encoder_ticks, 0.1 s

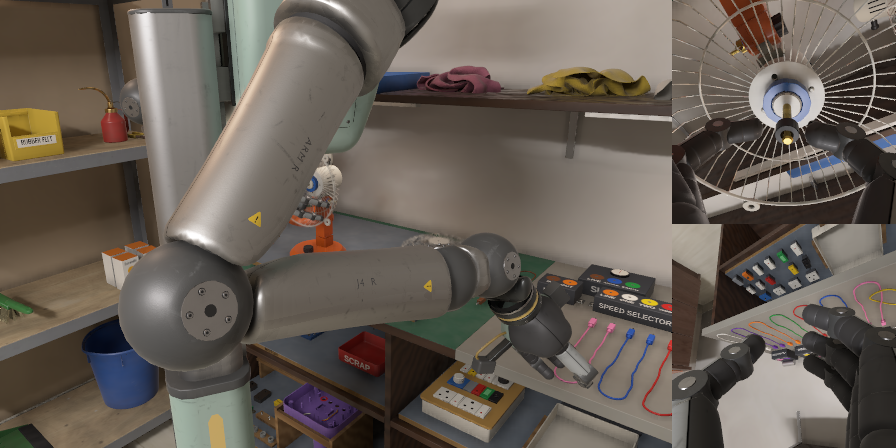R joints -47 23 0 135 -2 -47 -65, 349 -278 948, 64 0 -77, 0 100 0, 29, tips 0 -24 145, 23 23 147, 0 22 147, -23 23 147. L joints -64 40 -7 100 71 12 -61, 216 590 1016, 86 51 0, -44 74 51, 30, tips 0 25 129, 23 -101 130, 0 -23 130, -23 -100 131. Torso joints 910. Base. Camera -153 -753 1369, 31 90 -31, 94 -34 -2
1510,2314,2049,3583,2025,1509,1305,29,0,-24,145,23,23,147,0,22,147,-23,23,147,1321,2500,1971,3187,2860,2188,1355,30,0,25,129,23,-101,130,0,-23,130,-23,-100,131,910,0,0,2048

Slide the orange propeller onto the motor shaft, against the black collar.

1510,2314,2049,3583,2025,1509,1305,30,0,-24,145,23,23,147,0,22,146,-23,23,146,1321,2500,1971,3186,2860,2188,1355,30,0,25,129,23,-102,130,0,-24,130,-23,-103,129,910,0,0,2048
